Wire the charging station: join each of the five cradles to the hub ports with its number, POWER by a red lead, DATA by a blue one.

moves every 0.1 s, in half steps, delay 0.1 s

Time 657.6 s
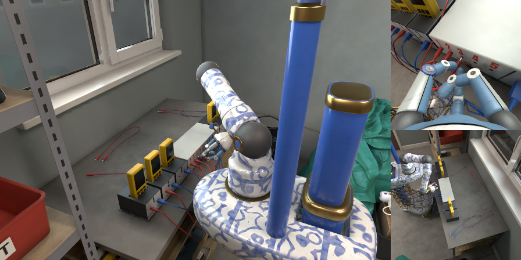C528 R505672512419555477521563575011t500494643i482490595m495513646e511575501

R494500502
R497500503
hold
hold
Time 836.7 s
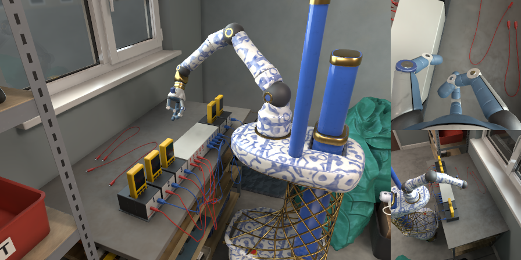C528 R461650562475580446420514559038t500463641i482490595m480512647e536556570

R400558451512466526500
R404558453511468528500
R419548461507474523500
R437538473506480519500
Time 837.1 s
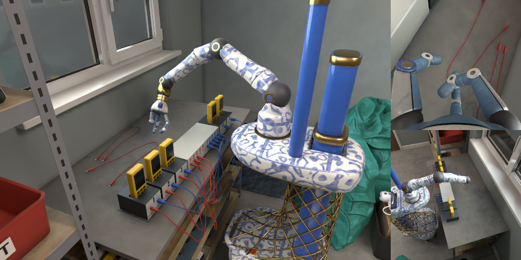C528 R440662552474580446407494536038t500463641i482490595m480512647e522572568

R453530479505484515500
R467522486503488510500
R484512493
hold
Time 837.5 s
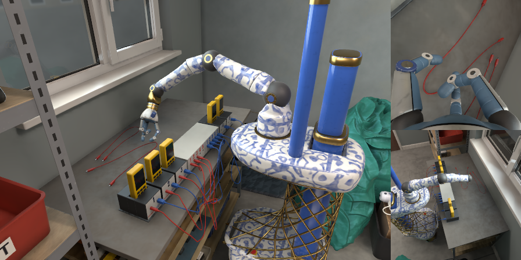C528 R430667547473579445404485525038t500463641i482490595m480512647e517580566

hold
hold
hold
B500505500
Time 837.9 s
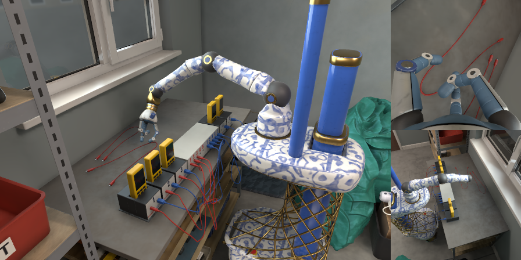C528 R430668547473579445404485525038t500463641i482490595m480512647e517580566

B499513500
R499500498 B499522500
B499530500
B499537500
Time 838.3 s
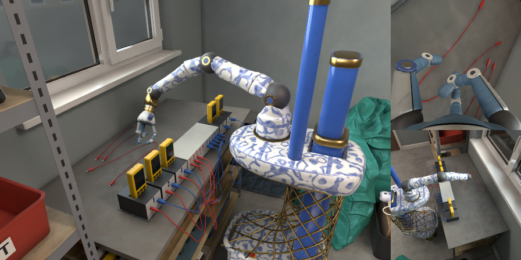C528 R426667540473579445404485525038t500463641i482490595m480512647e513580558

B498543500
B498548500
B498550500
B498551500
